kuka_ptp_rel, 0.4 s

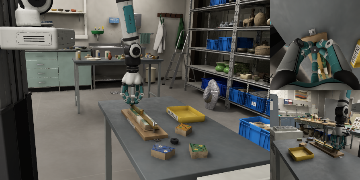R joints -24 52 117 1 11 77, 446 176 65, 0 0 -100, 61 -80 0, 24, tips 0 -20 146, 18 -5 146, 12 16 146, -12 16 145, -19 -7 146. Torso joints 851. Base. Camera 406 -988 397, 4 97 -23, 100 -4 2

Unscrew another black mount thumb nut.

PTP_REL {A1 0.07, A2 0.05, A3 -0.27, A4 -0.05, A5 0.44, A6 -45.39}
GRIP(8.6)
SET_thumb({thumb_x 0.0, thumb_y 1.0, thumb_z -0.9})
SET_index({index_x -0.4, index_y -1.1, index_z -0.5})
SET_little({little_x 0.5, little_y 2.4, little_z -1.5})
